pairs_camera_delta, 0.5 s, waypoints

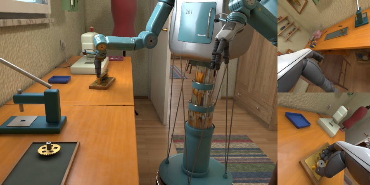R -236 -105 1462, -3 96 29, -14 -29 95, 33, tips 16 23 124, 24 71 125, 7 70 125. L 278 -99 842, -2 96 29, 60 -22 77, 96, tips 15 12 123, 21 -106 124, 4 -106 125. Base. Camera 413, 2 -96 -29

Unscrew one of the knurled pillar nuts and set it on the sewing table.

R: position x=+1 y=+0 z=-2 rotation rx=-0.8 ry=+45.9 rz=+13.7 grip=+1 thumb thumb_x=+1 thumb_y=+0 thumb_z=+0 index index_x=+0 index_y=+1 index_z=+1 middle middle_x=+0 middle_y=+0 middle_z=+0 | L: position x=+0 y=+0 z=+0 | base forward=+0 left=+0 turn_left=+0.0
